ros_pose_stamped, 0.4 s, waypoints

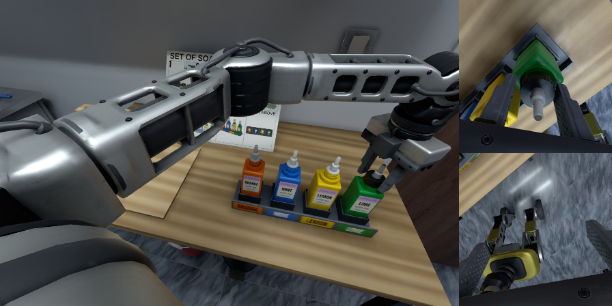R 310 -211 444, 0 0 -100, 0 -100 0, 110. L 514 -26 149, 0 -1 -100, -57 -82 0, 44. Base. Head 37 42. Camera 107 50 469, 59 45 -67, 60 -80 0
right_pose: {position: {x: 0.3098, y: -0.2114, z: 0.4440}, orientation: {x: -1.000, y: 0.000, z: 0.000, w: 0.000}}
right_gripper: {position: 0.1100}
left_pose: {position: {x: 0.5141, y: -0.0263, z: 0.1488}, orientation: {x: 0.955, y: -0.298, z: 0.001, w: 0.002}}
left_gripper: {position: 0.0436}
base: {forward: 0.0000, left: 0.0000, turn_left: 0.000}
head: {pan: 0.645, tilt: 0.735}

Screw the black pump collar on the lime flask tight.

right_pose: {position: {x: 0.3096, y: -0.2116, z: 0.4444}, orientation: {x: -1.000, y: 0.000, z: 0.000, w: 0.000}}
left_pose: {position: {x: 0.5143, y: -0.0266, z: 0.1493}, orientation: {x: 0.998, y: 0.066, z: 0.002, w: 0.001}}
base: {forward: -0.0006, left: 0.0001, turn_left: 0.000}
head: {pan: 0.643, tilt: 0.733}
